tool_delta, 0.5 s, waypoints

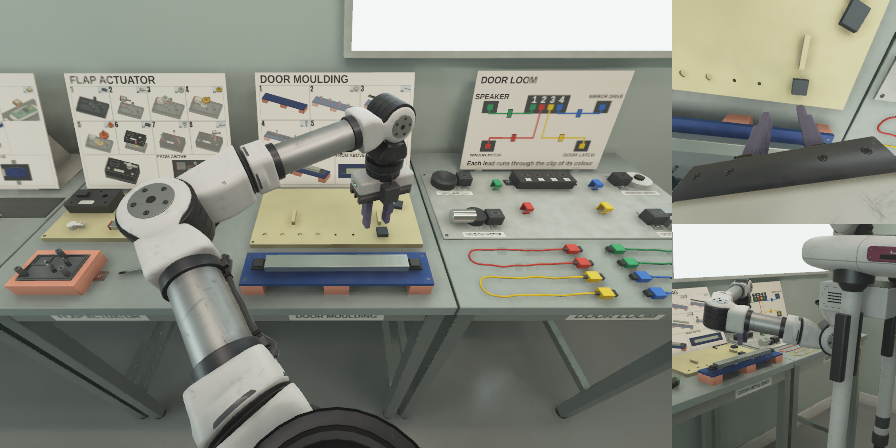R 87 438 468, -1 100 -1, 94 1 35, 35. Base. Head 0 44. Camera 509, 0 69 72, 100 0 0

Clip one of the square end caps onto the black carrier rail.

R517530524499501536500 B500500500
